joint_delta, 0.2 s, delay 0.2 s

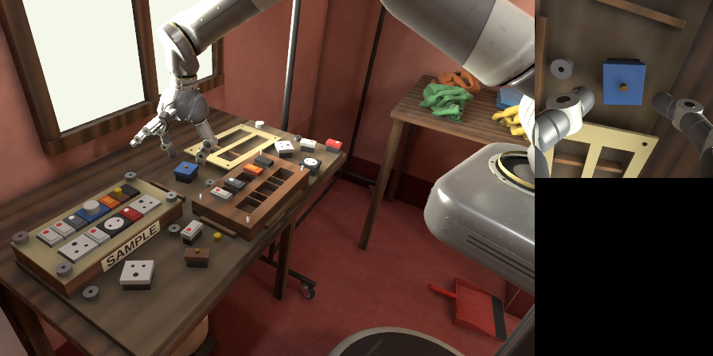R joints -28 57 -9 68 -6 64 -31, 703 277 92, 2 3 -100, 86 50 3, 54, tips 0 -40 176, 30 125 157, 0 37 178, -30 123 159. Torso joints 768. Camera 4 662 566, 59 -57 -57, -66 -75 7

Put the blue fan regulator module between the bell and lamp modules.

R500500501504502490502499t500500500i500500500m500500500r500503498
